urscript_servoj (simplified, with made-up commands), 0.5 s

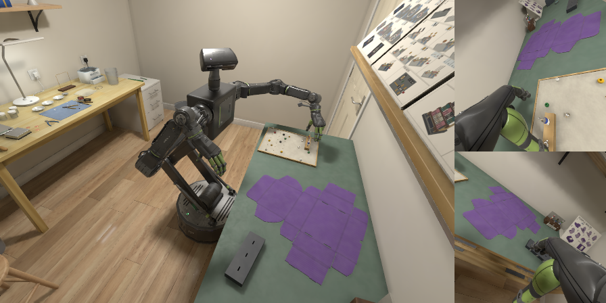R joints -25 68 82 128 94 -111 18, 256 -441 251, 0 0 -100, 100 0 0, 96, tips 15 -12 123, 21 106 124, 4 106 125, -13 107 122, -28 104 102. L joints 88 53 -84 76 106 -62 -32, 579 275 117, 0 1 -100, -63 78 0, 96, tips 16 12 123, 23 -105 124, 6 -106 125, -10 -40 66, -21 -39 59. Torso joints 356. Base. Camera 588 -1036 835, -32 73 -60, 89 45 6
right: servoj([-0.4395, 1.1926, 1.4352, 2.2415, 1.6336, -1.9292, 0.3173])
right: rq_move(0)
right: set_thumb([0.015, -0.012, 0.123])
right: set_index([0.021, 0.106, 0.124])
right: set_middle([0.004, 0.106, 0.125])
right: set_ring([-0.013, 0.107, 0.122])
right: set_little([-0.028, 0.104, 0.102])
left: servoj([1.5428, 0.9243, -1.4626, 1.3271, 1.8525, -1.0842, -0.5564])
left: rq_move(0)
left: set_thumb([0.016, 0.012, 0.123])
left: set_index([0.023, -0.105, 0.124])
left: set_middle([0.006, -0.106, 0.125])
left: set_ring([-0.010, -0.040, 0.066])
left: set_little([-0.021, -0.039, 0.059])
set_torso([0.356])
set_base([0.000, 0.000, 0.0000])

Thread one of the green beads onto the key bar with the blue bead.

left: servoj([1.5546, 0.9250, -1.4768, 1.3613, 1.8053, -1.0561, -0.4510])
left: rq_move(72)
left: set_thumb([0.015, -0.007, 0.124])
left: set_index([0.023, -0.087, 0.126])
left: set_middle([0.006, -0.092, 0.125])
set_base([0.000, 0.000, 0.0002])
